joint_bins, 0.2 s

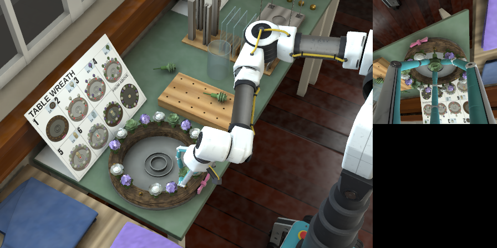R joints 86 -10 -101 101 66 -96 73, 460 224 916, 37 -13 -92, 73 66 20, 33, tips 0 -23 198, 19 14 199, -19 11 199. Torso joints 377. Base. Camera -1 936 2229, 33 -52 -78, -85 -53 -1

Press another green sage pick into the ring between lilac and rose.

127 127 125 129 123 128 131 26 128 128 128 128 128 128 128 128 128 128 128 128 128
